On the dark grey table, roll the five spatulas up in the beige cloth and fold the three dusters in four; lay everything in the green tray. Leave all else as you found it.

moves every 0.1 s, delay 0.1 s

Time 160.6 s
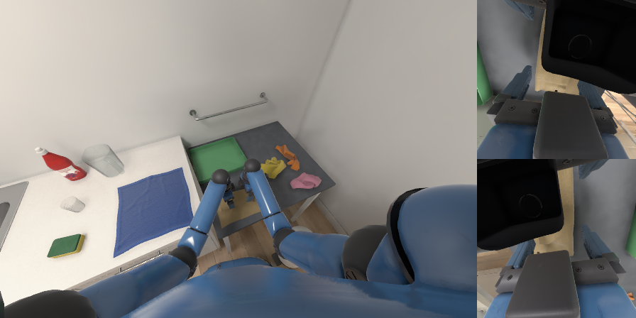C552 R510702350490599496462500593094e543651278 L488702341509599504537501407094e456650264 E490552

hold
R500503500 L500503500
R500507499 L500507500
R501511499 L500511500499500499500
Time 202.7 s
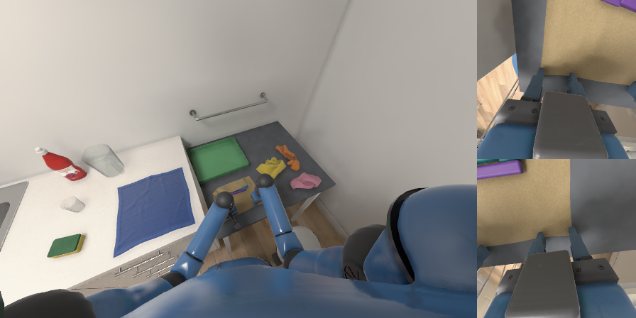C552 R530713339500600499591500542048e550654262 L487712317500600499591500542048e451654246 E490552

hold
hold
R500500500 L500501500
R500501500 L500502500
R500502500 L500502500
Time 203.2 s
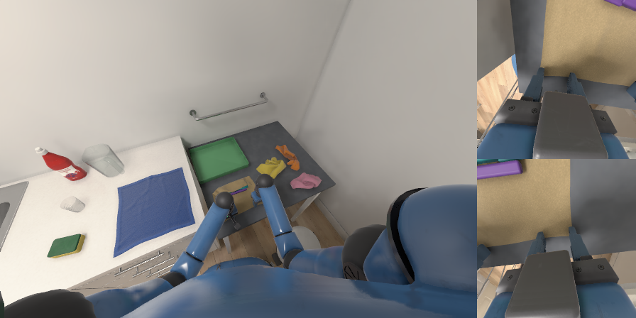C552 R530713339500600499591500542048e550654262 L487713317500600500591500542048e451654246 E490552

R500502500 L500503500
L500504499
R500501500
R500502500
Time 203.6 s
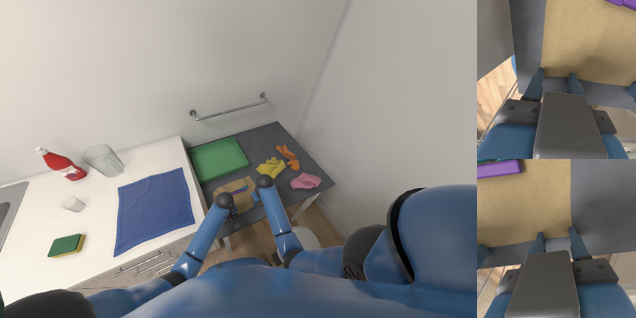C552 R530713339500600500591500542048e550654262 L487713318500600500591500542048e451654247 E490552

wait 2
R500502500500500500497 L500503499499500500497
R500502500500500500496
R500502500500500500509
L500504499500500500496
R500503500500500500497 L500503499500500500509
R500503500499500500497 L499503499499500500497
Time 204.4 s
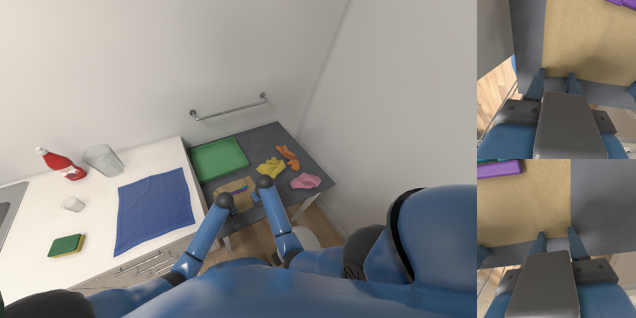C552 R530713339500600500591500542047e550654262 L487713318500600500591500542044e451654247 E490552

hold
hold
R500503500500500500497 L500504500500500500497
L500504499500500500497
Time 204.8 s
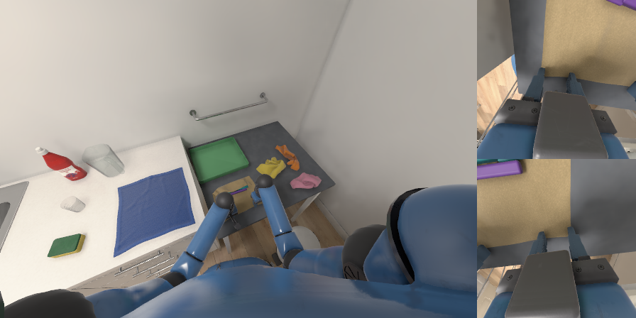C552 R530713339500600500591500542044e550654262 L487713318500600500591500542041e451654247 E490552

L499504499
R501502500499500500509 L499503499
R501503500499500500497 L499503499499500500497
R500503500500500500500
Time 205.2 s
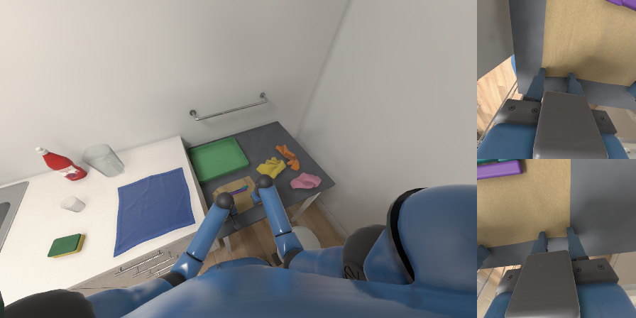C552 R530713339500600500591500542041e550654262 L487713318500600500591500542044e451654247 E490552

L499503500499500500497
hold
hold
R500502499499500500497
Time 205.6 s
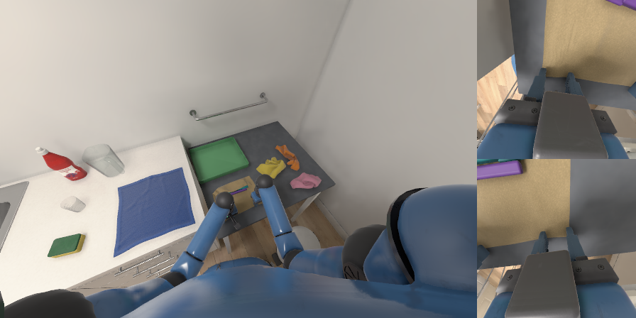C552 R530713340500600500591500542038e550654262 L487713318500600500591500542040e451654247 E490552

R501503499 L499503499500500500497
R501503500500500500497
L500504499499500500497
R500503500499500500497
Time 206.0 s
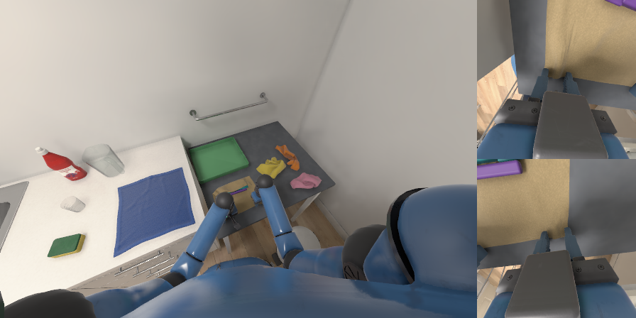C552 R530713339500600500591500542032e550654262 L487713318500600500591500542033e451654247 E490552

L500503499500500500497
R500503500500500500497
L499503499499500500497
R500504499500500500497
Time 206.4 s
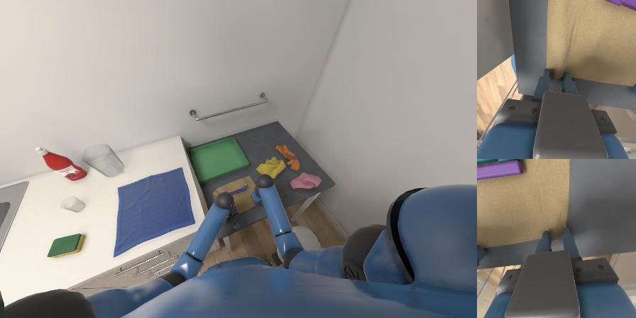C552 R530713339500600500591500542027e550654262 L487713318500600501591500542027e451654247 E490552

L500503500499500500497
R501503500499500500497
L499504499500500500497
R501503500499500500497
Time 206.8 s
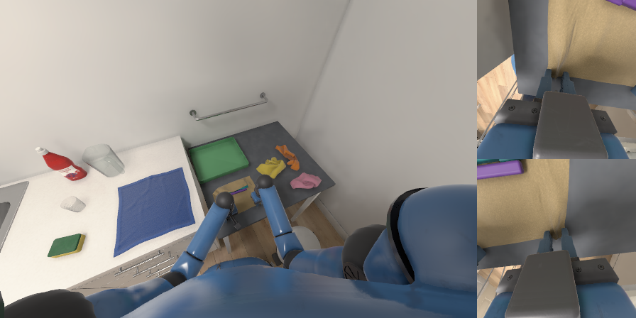C552 R530713340500600500591500542021e550654262 L487713318500600500591500542021e451654247 E490552

L499503499499500500497
R500504500500500500497
L500503500500500500497
R500503499500500500497
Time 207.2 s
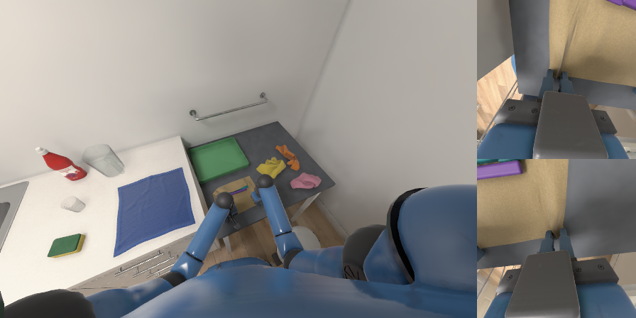C552 R530713340500600500591500542015e550654262 L487713318500600500591500542016e451654247 E490552

L499503499499500500497
R501503500499500500497
L500503500499500500497
R501503499500500500497
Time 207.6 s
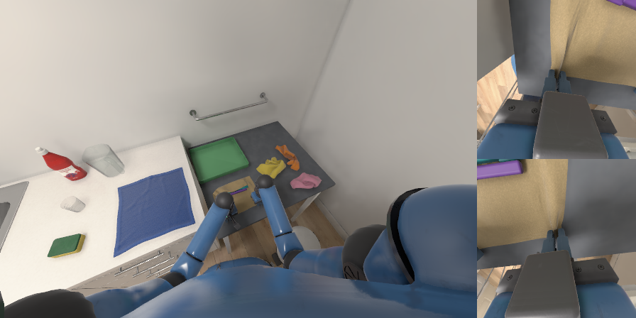C552 R530713339500600500591500542009e550654262 L487713318500600500591500542010e451654247 E490552

L499503499
R501503500499500499497
hold
L498504499
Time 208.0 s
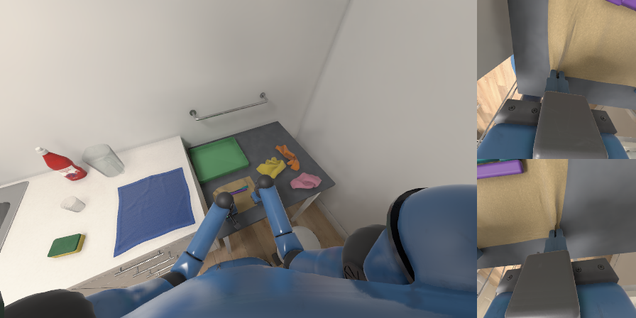C552 R530713339500600500591500542002e550654262 L487713318501600500591499542004e451654247 E490552

R501504500500500500500
hold
R501504500500500500509
R501503500
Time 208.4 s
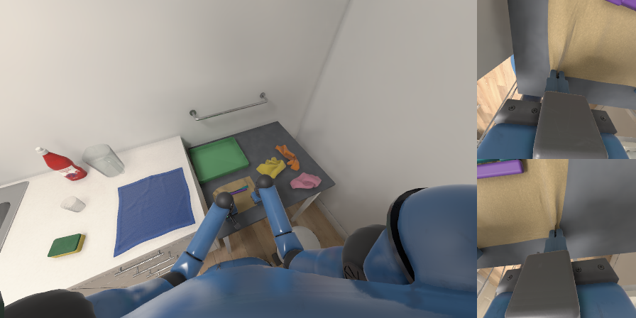C552 R530713340499600500590501543002e550654262 L487713318501600500591499542004e451654247 E490552

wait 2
L499503499
hold
R501504500
L498504499
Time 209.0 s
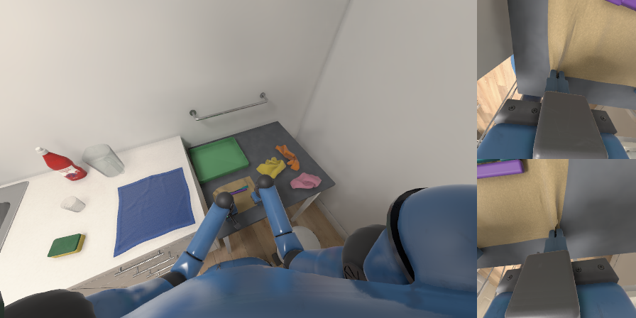C552 R530713339499600500590501543002e550654262 L487713318501600500591499542004e451654247 E490552

R501503500
hold
hold
R501504500
L499503499
R501503500
L498504499
hold
hold
R501504500
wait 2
R501503500
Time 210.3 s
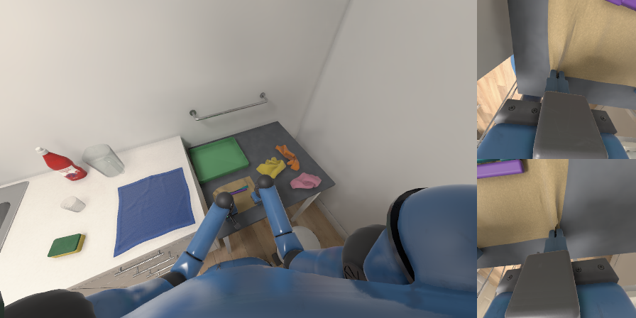C552 R530713339499600500590501543002e550654262 L487713318501600500591499542004e451654247 E490552

hold
hold
L499503499
R501504500
L498504499
R501503500
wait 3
R501503500499501499505 L499504499500499501497
hold
L498504499499500500500
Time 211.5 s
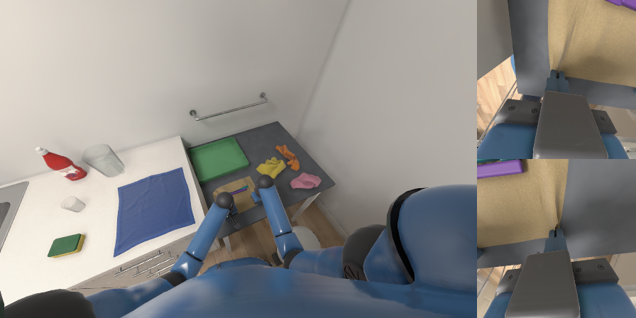C552 R530713339499600500591501542002e550654262 L487713318500600500591500542004e451654247 E490552

R501503500500500500500
hold
hold
L498504498499500501505
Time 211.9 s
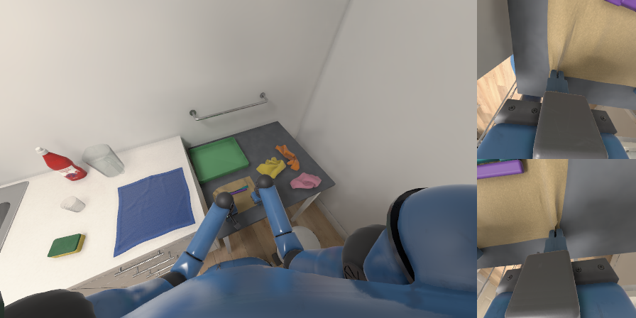C552 R530713339499600500591501542002e550654262 L487713318501600500591499542002e451654247 E490552

hold
hold
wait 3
R501500501500500499500 L498501500
R500497502 L499497501
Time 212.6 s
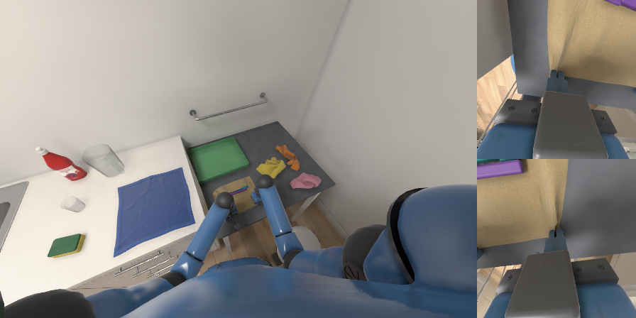C552 R530713339499600500591501542002e550654262 L487713318500600500591500542002e451654247 E490552

R500492503 L499492502
R499488504 L498488503
R498487505 L497488505
R498487506500501499500 L497488506
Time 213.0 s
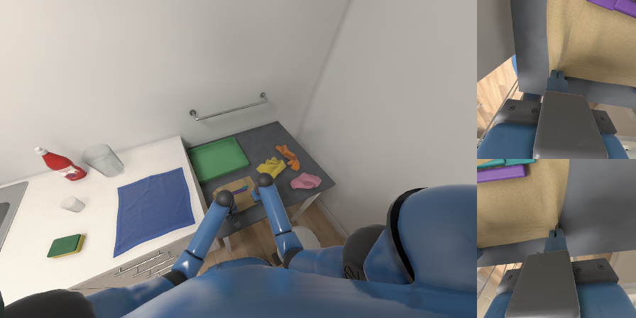C552 R529710340500600500591501542002e550654263 L487710319500600500591500542002e452654247 E490552

R498487506 L497488507
R498487506 L497488507
R498488507 L497488507
R498489507 L496489507500501500500
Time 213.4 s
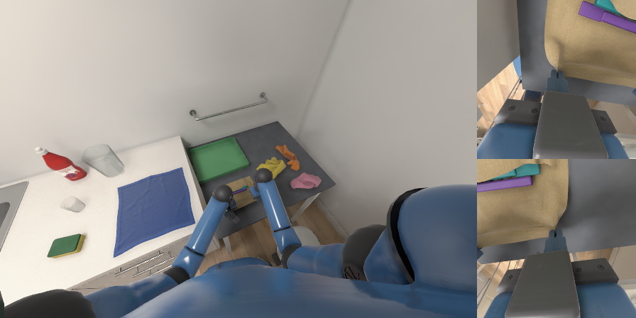C552 R528705342500600500591500542002e549654266 L486705322500600499591500542002e452653250 E490552

R497490507500501499500 L496490509
R497491509 L495491510
R497492510501501500500 L495492510
R496492509 L495493511500501500500
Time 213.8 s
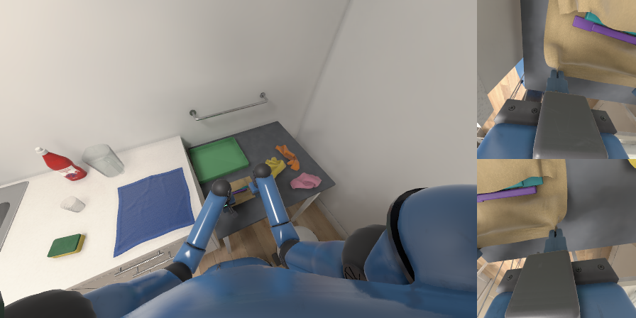C552 R527700346501600500591499541002e548653270 L484700326500600500591500541002e453653253 E490552

R496492509500501500500 L495493511
R497492509 L495492510500501501500
R497494510500501500500 L495493511
R496496511499501499500 L495496512499501500500
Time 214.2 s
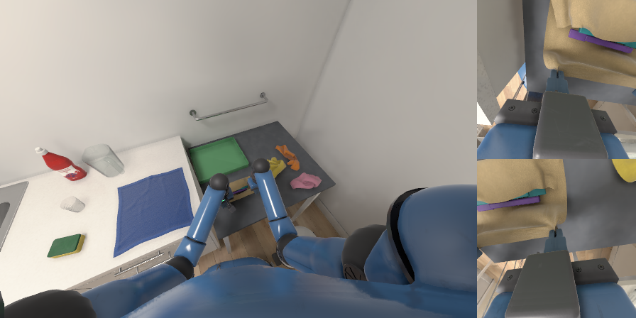C552 R525697350500600500592500540002e546652274 L482697331500600499592500540002e454652257 E490552

R496496511499501499500 L495497512
R496497511499501499500 L494497513499501499500
R496497511 L494497512
R496497511499501499500 L495497512499500500500
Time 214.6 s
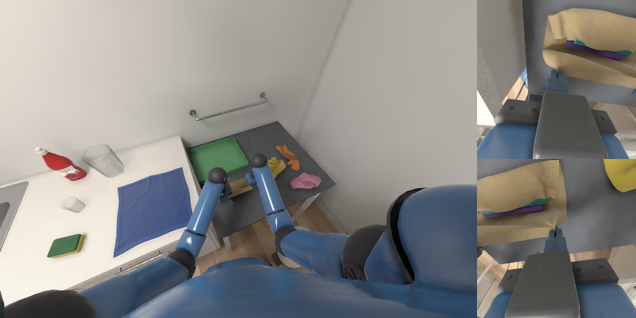C552 R523695355501600498592500539002e544651280 L480695336501600498592500538002e455650262 E490552

R496498511 L494498512498500500500
R496499511499501500500 L494499512498501500500
R496500511498501499500 L495501512498501500500
R496502511498501499500 L495502512498501499500
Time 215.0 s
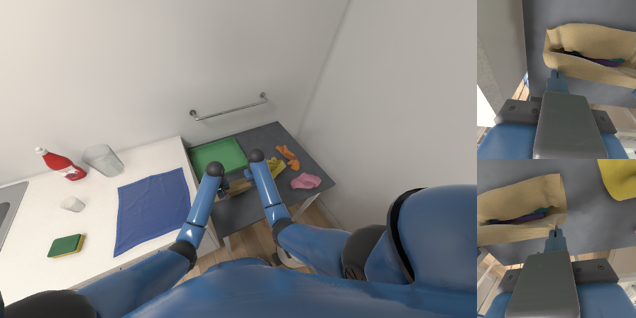C552 R521694360502600496593500538002e543648286 L478694342501600496593500538002e455648268 E490552

R495503511498501499500 L494502512498501499500
R496502511498501499500 L494502512498500499500
R496502510498501499500 L495503512498500499500
R496502510498501499500 L495503512498501500500
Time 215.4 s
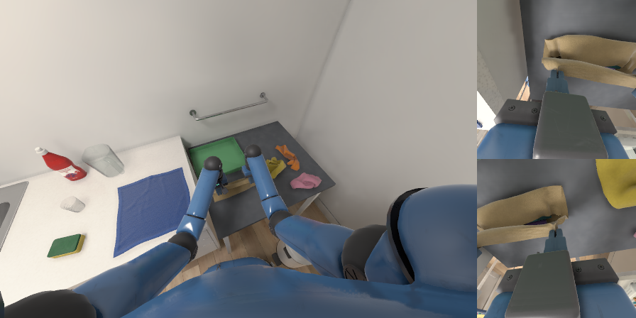C552 R519695364503600493593500536002e540645293 L475695347503600492593500537002e455645274 E490552

R497501509 L496502510499501500500
R498501506 L497501506499500500500
R499501503500500499500 L498500503
R500500500 L499499500500500500500
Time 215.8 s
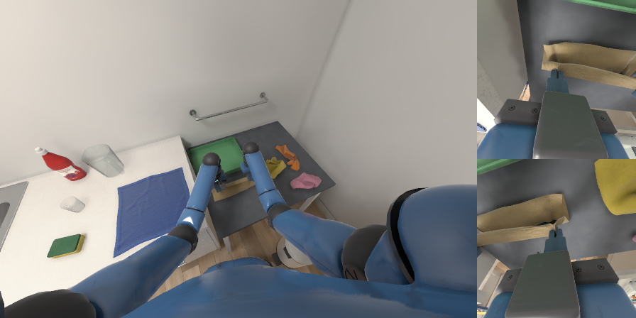C552 R518696368504599490593500535002e539643297 L474697351504599490593500536002e455643279 E490552

R500499499500500500500
hold
hold
R500500502 L499501502
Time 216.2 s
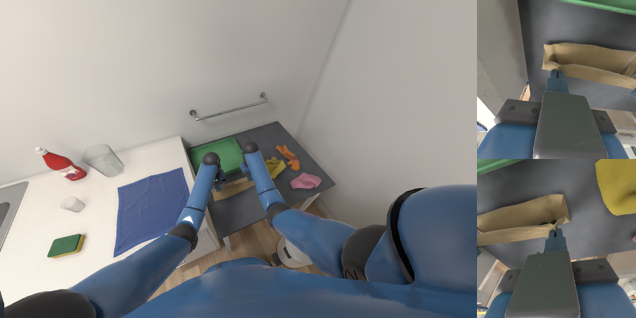C552 R517696368504599490593500536002e539643298 L474696352504599490593500536002e455643280 E490552

R499500504 L498501504
R498500506500501500500 L497500506
R498500507 L497500508501501500500
R498500507501501500500 L497500509
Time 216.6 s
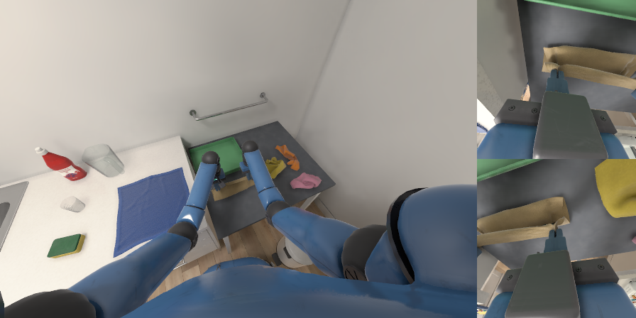C552 R517697370504599490594500535002e538642299 L473697354504599490593500536002e455642281 E490552

R497500507 L497500509
R497500508 L497500508500501501500
R497500508 L497500508
R497500507501501501500 L496500509501501500500
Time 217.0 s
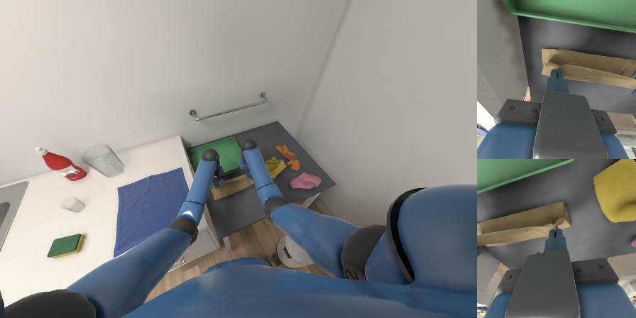C552 R516697374504599491594500534002e537640302 L472697358503599490594500534002e455640284 E490552

R497500507 L496500509
R497501507 L497500508
R497501507501501500500 L497501508501500501500
R497502507 L497503508
